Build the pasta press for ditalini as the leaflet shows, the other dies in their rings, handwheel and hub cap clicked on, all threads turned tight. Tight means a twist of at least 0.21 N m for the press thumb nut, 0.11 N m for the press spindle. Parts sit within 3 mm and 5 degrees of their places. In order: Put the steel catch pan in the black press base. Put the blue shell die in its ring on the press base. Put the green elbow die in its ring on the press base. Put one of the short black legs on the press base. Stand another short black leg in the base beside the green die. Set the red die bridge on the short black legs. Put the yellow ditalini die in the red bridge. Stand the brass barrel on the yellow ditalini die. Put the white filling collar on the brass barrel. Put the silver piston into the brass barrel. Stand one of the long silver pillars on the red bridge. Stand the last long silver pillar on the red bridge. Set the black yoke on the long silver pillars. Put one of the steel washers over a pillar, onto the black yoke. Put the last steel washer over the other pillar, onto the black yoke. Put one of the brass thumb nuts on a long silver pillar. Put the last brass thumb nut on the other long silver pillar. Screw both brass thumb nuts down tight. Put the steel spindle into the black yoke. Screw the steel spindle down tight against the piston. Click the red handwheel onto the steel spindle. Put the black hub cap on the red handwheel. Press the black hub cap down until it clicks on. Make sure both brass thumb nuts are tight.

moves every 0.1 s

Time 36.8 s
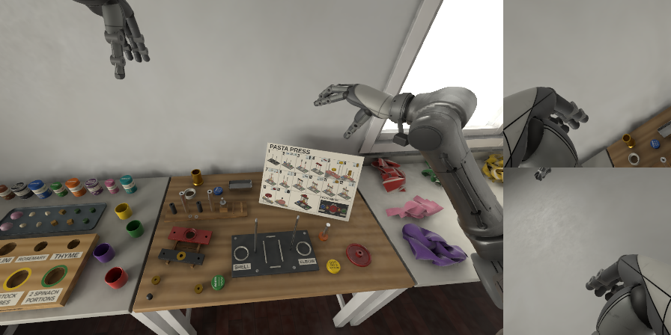C541 R559574380470582549439444556104t509490633i525612635m506613635r489613631e625604286 L438530369500600500510500401104t509510633i525388635m506387635r489387631e375519296 E494541

R531573469474504485500e504513477
R528561468477503486500e504510480
R525550468481503488500e503508483
R522540470483502489500e502506486
R519531474486501491500e501505489
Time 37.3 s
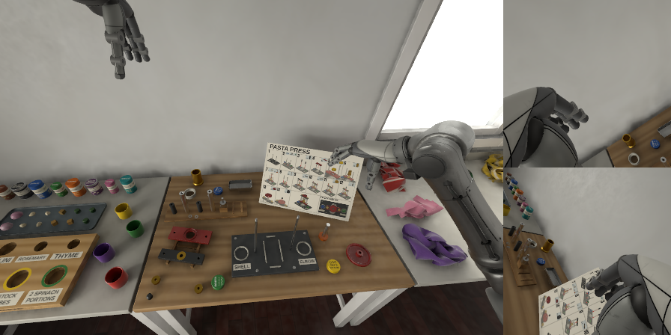C541 R574608362492599513435485574104t509490633i525612635m506613635r489613631e627611273 L438530369500600500510500401104t509510633i525388635m506387635r489387631e375519296 E494541

R514522479489501493500e501503493
R510516484492501495500e501502496
R505508490495500497500e501500499
hold
R500499499
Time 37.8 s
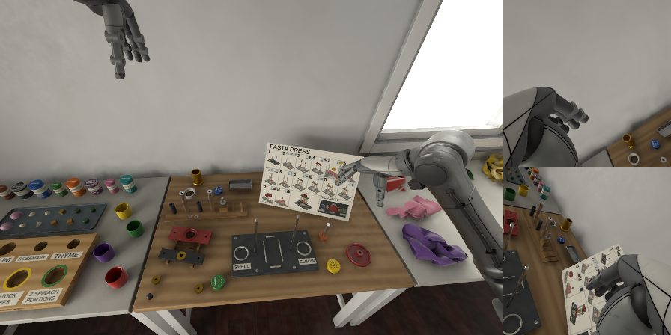C541 R580615354499600500435500576104t509490633i525612635m506613635r489613631e628612270 L438530369500600500510500401104t509510633i525388635m506387635r489387631e375519296 E494541

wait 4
R499498498
hold
R499498498
hold
hold
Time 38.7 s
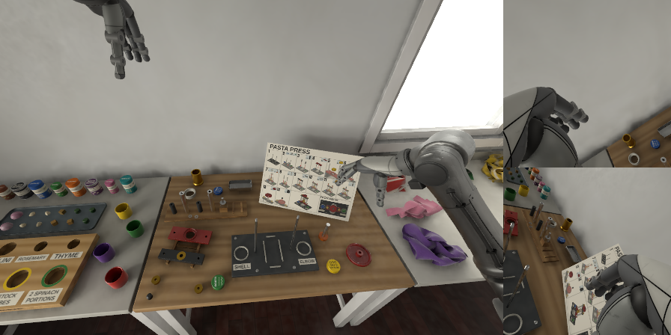C541 R580615354500600500435500576104t509490633i525612635m506613635r489613631e628612270 L438530369500600500510500401104t509510633i525388635m506387635r489387631e375519296 E494541

L501505500500500499500
L503514503500500498500
L507527508501500497500
L510537511501500496500
L512544513501501495500
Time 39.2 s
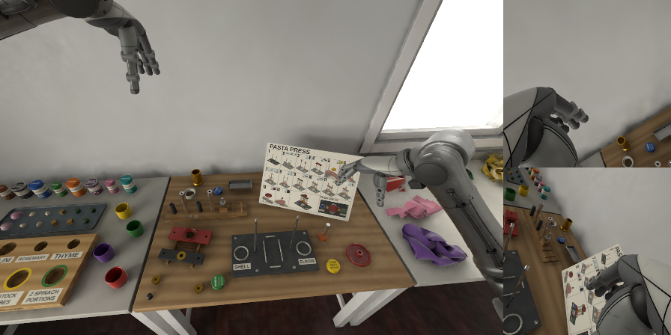C541 R580615354500600500435500576104t509490633i525612635m506613635r489613631e628612270 L441541373504600500510500401104t509510633i525388635m507387635r489387631e375525299 E494541

L513546514501501494500
L514547514501500494500
L514548514501500494500
L514548514501500494500e504530508
L513547514501500494500
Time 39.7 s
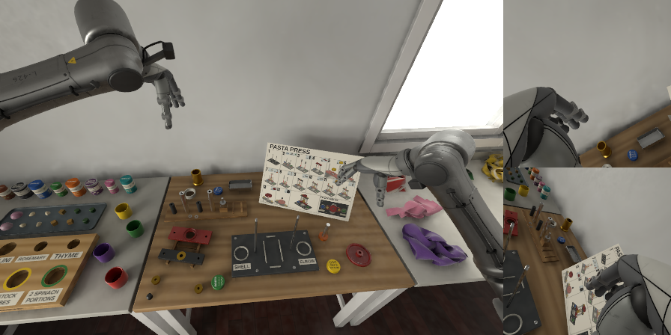C541 R580615354500600500435500576104t509490633i525612635m506613635r489613631e628612269 L450567381514599501509500400104t509510633i525388635m507387635r489387631e375542303 E494541

L513547514501501495500
L513548514501501495500
L514548514501500494500
L514547514501500494500
L513548514501500494500
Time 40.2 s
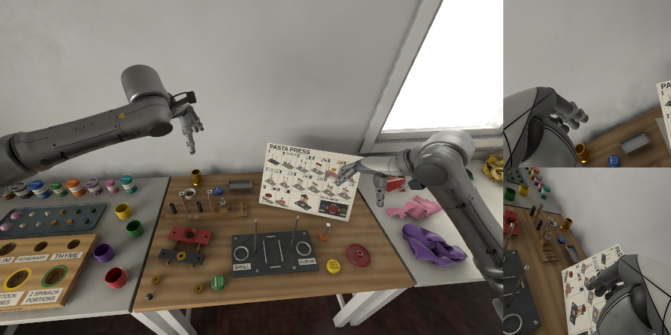C541 R580615354500600500435500576104t509490633i525612635m506613635r489613631e628612269 L458593390524597501508499400104t509510633i525388635m507387635r489387631e380560306 E494541

L513548515501500494500e513533504
L513547515502500494500e514531504
L513547514502500495500
L512545514501500495500
L511541513501500495500
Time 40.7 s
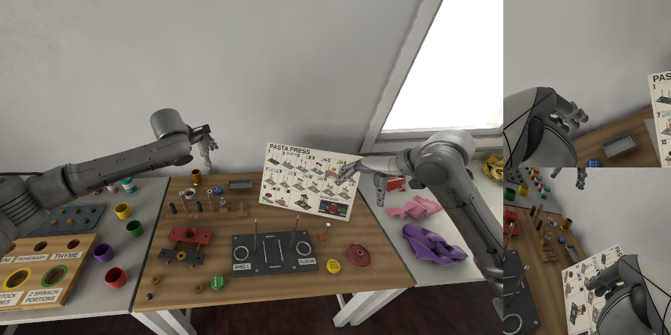C541 R580615354500600500435500576104t509490633i525612635m506613635r489613631e628612270 L466618398533594502507499400104t509510633i525388635m507387635r489387631e387577308 E494541

L508530509501500496500
R499499498 L505518505501499497500
L501507502
hold
hold
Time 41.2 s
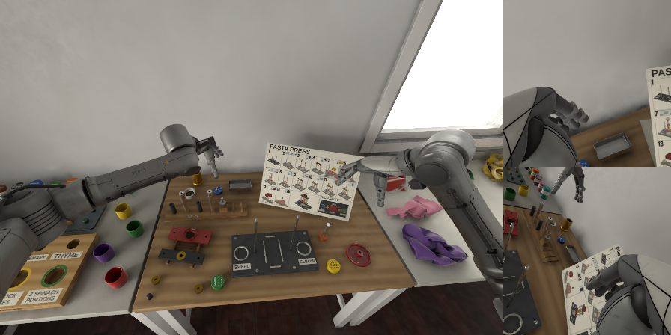C541 R580615354500600500435500576104t509490633i525612635m506613635r489613631e628612269 L469627401537593503508500400104t509510633i525388635m506387635r489387631e391584308 E494541

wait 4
L498498498
hold
hold
L499499498
hold
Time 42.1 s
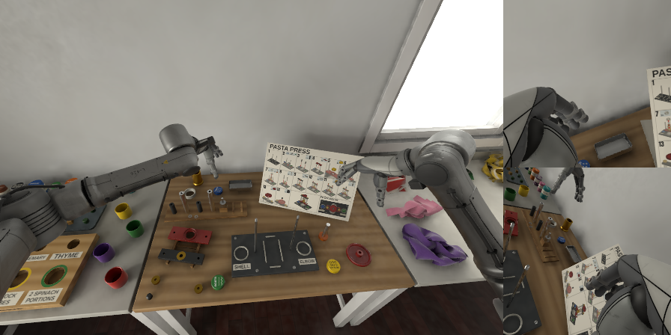C541 R580615354500600500435500576104t509490633i525612635m506613635r489613631e628612269 L469627401537593503508500400104t509510633i525388635m506387635r489387631e391584307 E494541

hold
Lr500509501
Lr499540495
Li501500500r500566467
Lr500555446
Lr502527452
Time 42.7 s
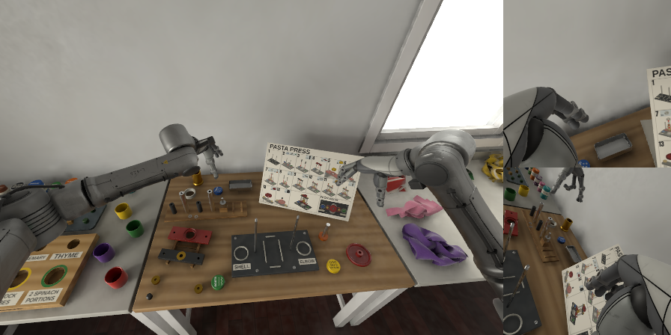C541 R580615354500600500435500576104t509490633i525612635m506613635r489613631e628612269 L469627401537593503508500400104t509510633i526388635m506387635r489456589e391584307 E494541

Lr501505475
Lr501500491
Lr500499494
B503500500
Lr500500498 B510499499
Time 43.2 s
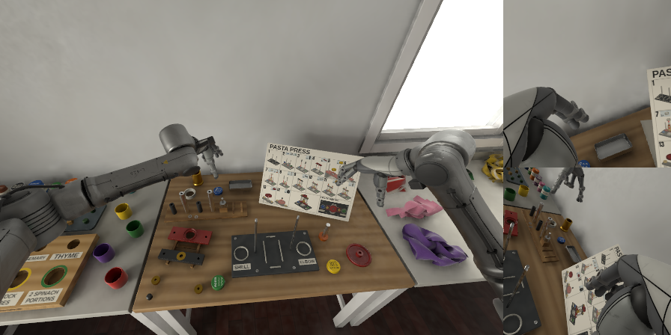C541 R580615354500600500435500576104t509490633i525612635m506613635r489613631e628612270 L469627401537593503508500400104t509510633i526388635m506387635r489456571e391584308 E494541

B520498498
B530497497
B539496497
B544495496
B546495496
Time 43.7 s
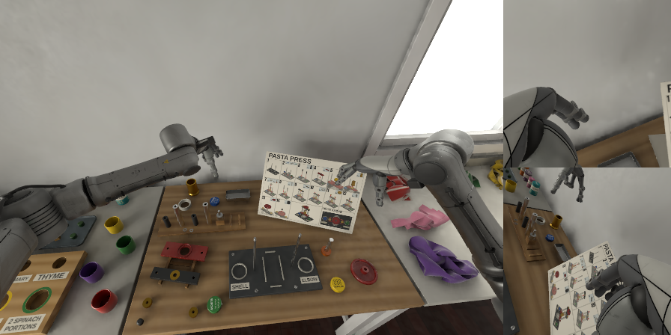C541 R579615354500600500435500576104t509490633i525612635m506613635r489613631e628612267 L469628402537593503508500400104t509510633i526388635m506387635r489457571e391584305 E494541

B545495496
B542496497
B535497497
B527497497
B517498498
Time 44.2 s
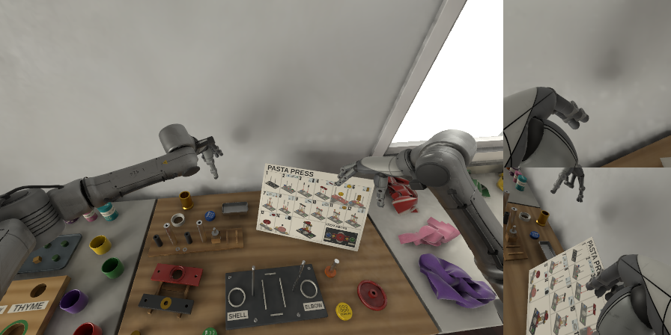C542 R580615353500600500434500576104t509490633i525612635m506613635r489613631e628612267 L469627400537593503508500400104t509510633i526388635m506387635r489457571e391583305 E494541

hold
hold
hold
hold
hold
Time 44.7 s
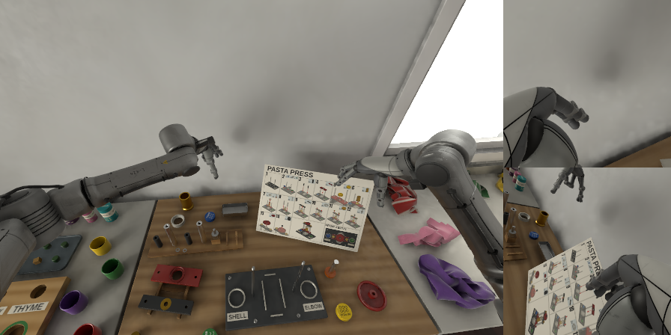C541 R580615354500600500435500576104t509490633i525612635m507613635r489613631e628612270 L469627401537593503508500400104t509510633i526388635m506387635r489457571e391584308 E494541

hold
hold
hold
hold
hold
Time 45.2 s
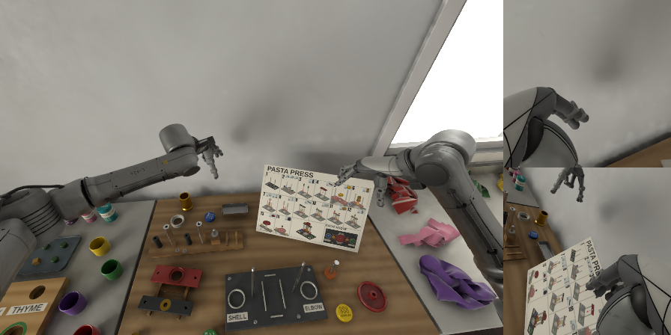C541 R580615354500600500435500576104t509490633i525612635m506613635r489613631e628612269 L469627401537593503508500400104t509510633i526388635m506387635r489457571e391584307 E494541

L498506500t501496501i500503501m500502500
L497515502t501493501i500506501m500506500
L495528504t502490500i500509500m500509500
L493537505t502490500i500510500m500510500
L493546505t502490500i500509499m500510500
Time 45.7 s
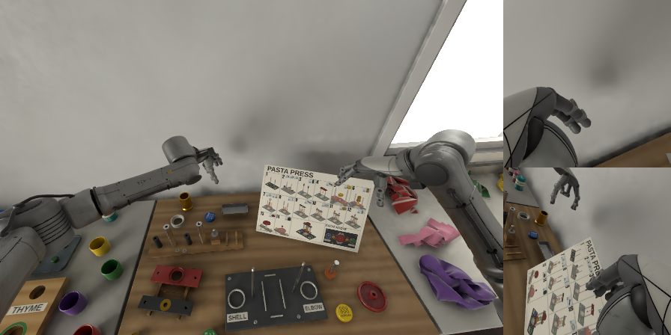C541 R579615354500600500435500576104t509490633i525612635m506613635r489613631e628612269 L466641403537593502508500400083t511498634i526399636m506398635r489457571e393589306 E494541

L494549504t501496500i500504500m500505500e515522497
L496551502t501496500i500504500m500505500e517522497
L497550501t500499500i500501500m500501500e519524496
L501552497t500487500i500507500m500506500r500500499e521526494
L504551494t500499500i500501500m500501500r500500501
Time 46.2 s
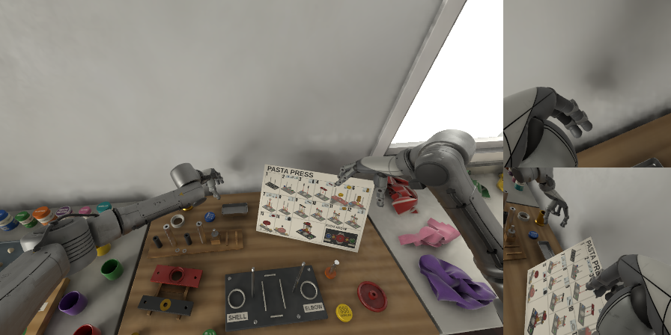C541 R580615354500600500435500576104t509490633i525612635m506613635r489613631e628612269 L466669404538593502507499400066t512488634i526407636m506405635r489457571e401601303 E494541

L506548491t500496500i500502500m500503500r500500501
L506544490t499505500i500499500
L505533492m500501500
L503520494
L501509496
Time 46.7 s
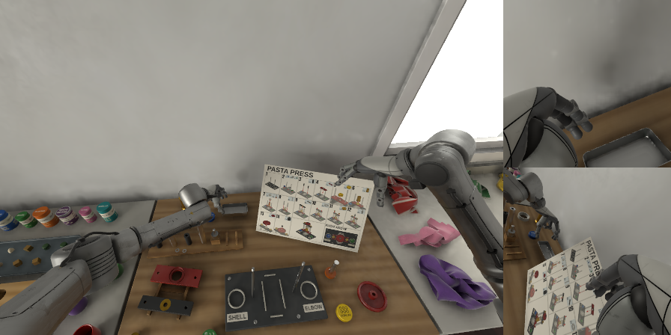C541 R579615354500600500435500576104t509490633i525612635m506613635r489613631e628612269 L468687401537593503508500400069t512492634i526406636m506407635r489457572e411612300 E494541

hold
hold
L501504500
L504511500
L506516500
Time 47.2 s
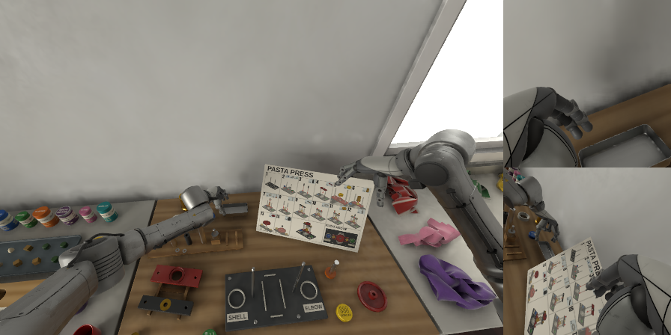C541 R579615354500600500435500576104t509490633i525612635m506613635r489613631e628612270 L470690402538593503508500400069t512492634i526406636m506407635r489457572e414614300 E494541

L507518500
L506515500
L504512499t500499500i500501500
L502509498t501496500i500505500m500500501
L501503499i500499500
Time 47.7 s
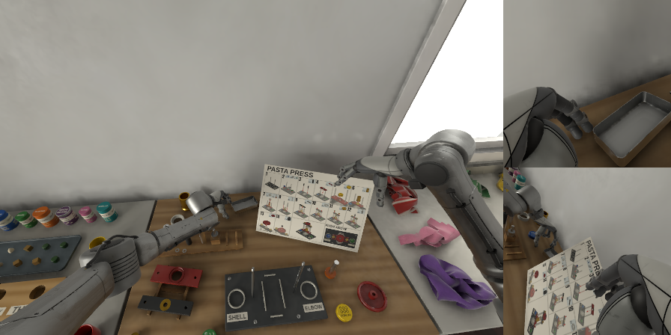C541 R579615354500600500435500576104t509490633i525612635m506613635r489613631e628612270 L472697402537593503508500400066t512490634i526409636m507406636r489457572e422616300 E494541

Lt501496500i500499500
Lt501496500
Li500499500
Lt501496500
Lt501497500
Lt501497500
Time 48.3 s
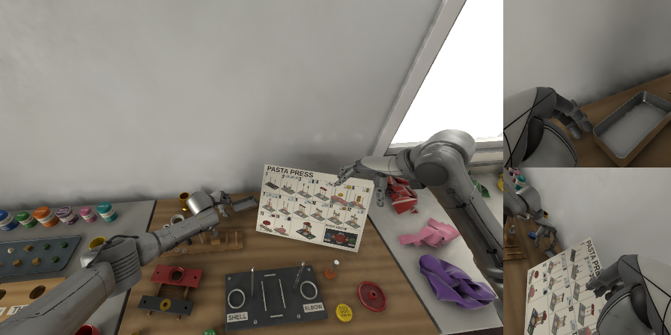C541 R579615354500600500435500576104t509490633i525612635m506613635r489613631e628612270 L473697402537593503508500400062t513484634i526406636m507405636r489457572e423616300 E494541

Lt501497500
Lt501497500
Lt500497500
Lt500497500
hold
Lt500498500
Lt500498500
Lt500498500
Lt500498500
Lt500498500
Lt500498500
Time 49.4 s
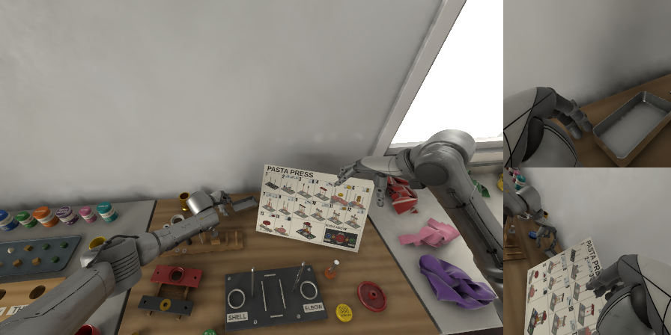C541 R579615354500600500435500576104t509490633i525612635m506613635r489613631e628612270 L473697402537593503508500400054t514476634i526406636m507405636r489457572e423616300 E494541

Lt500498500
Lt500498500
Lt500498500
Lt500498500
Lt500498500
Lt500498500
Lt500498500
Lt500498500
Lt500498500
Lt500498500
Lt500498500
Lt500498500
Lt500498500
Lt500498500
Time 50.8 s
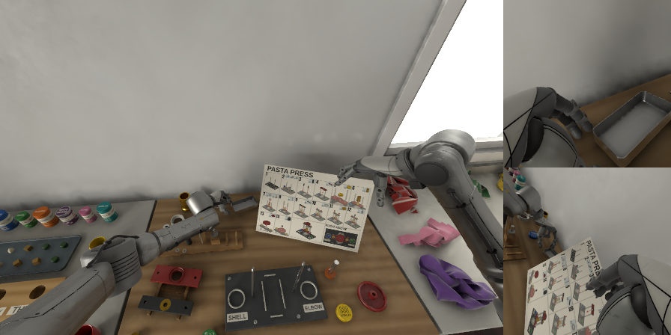C541 R579615354500600500435500576104t509490633i525612635m506613635r489613631e628612270 L473697402537593503508500400046t516468634i526406636m507405636r489457572e423616300 E494541

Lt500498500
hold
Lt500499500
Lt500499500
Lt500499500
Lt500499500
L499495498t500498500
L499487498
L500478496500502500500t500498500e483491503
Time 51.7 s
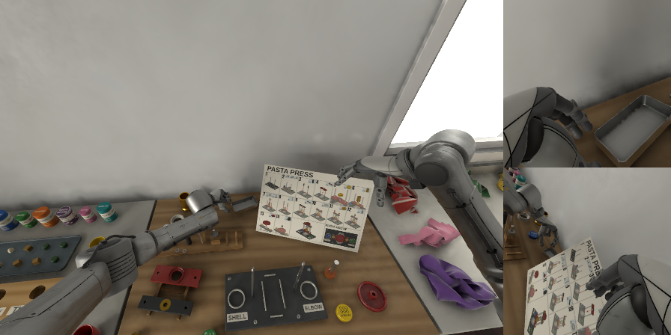C541 R579615354500600500435500576104t509490633i525612635m506613635r489613631e628612269 L472694402537593503508500400042t516464634i526406636m507405636r489457572e421616300 E494541

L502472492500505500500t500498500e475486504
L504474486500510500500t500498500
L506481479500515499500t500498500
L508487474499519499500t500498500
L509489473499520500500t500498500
